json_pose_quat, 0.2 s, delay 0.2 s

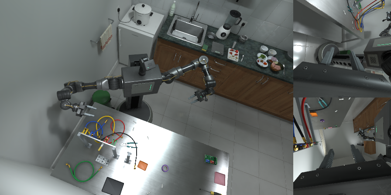R 342 -450 369, 32 91 -28, -95 31 -7, 53. L 292 478 209, 12 -82 -56, -56 -52 65, 50. Base. Camera 904 -296 1575, -45 21 -87, 22 97 12
{"right": {"position": [0.342, -0.450, 0.369], "rotation": [0.502, -0.487, 0.634, 0.330], "gripper": 0.053}, "left": {"position": [0.292, 0.478, 0.209], "rotation": [0.432, 0.850, -0.234, 0.188], "gripper": 0.050}, "base": [0.000, 0.000, 0.000]}

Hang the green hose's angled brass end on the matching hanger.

{"right": {"position": [0.363, -0.543, 0.315], "rotation": [0.593, -0.334, 0.674, 0.287]}, "left": {"position": [0.292, 0.479, 0.209]}}
